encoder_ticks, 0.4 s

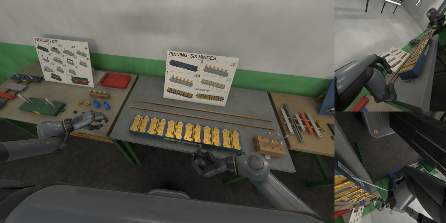R joints -29 52 -20 121 -78 52 -34, 307 -83 128, 58 81 -10, -65 39 -65, 0, tips 17 36 107, 25 54 109, 6 45 63, -14 42 57. L joints 12 89 -70 91 28 57 27, 438 370 95, 37 -52 -77, -45 63 -64, 15, tips 17 -24 108, 26 -68 109, 6 -44 75, -13 -40 67. Torso joints 781. Base. Head 6 54. Camera 123 7 677, 59 6 -81, 10 -99 0
1720,2643,1818,3421,1165,2640,1658,0,17,36,107,25,54,109,6,45,63,-14,42,57,2181,3056,1250,3082,2372,2699,2352,15,17,-24,108,26,-68,109,6,-44,75,-13,-40,67,781,0,0,2048,2113,2661

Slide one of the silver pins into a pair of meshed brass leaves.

1946,2578,1618,3429,849,2639,1890,0,19,42,105,25,47,104,6,45,63,-13,43,57,2181,3058,1250,3084,2373,2700,2353,16,17,-24,109,26,-68,109,6,-44,74,-13,-40,67,780,0,0,2048,2115,2661
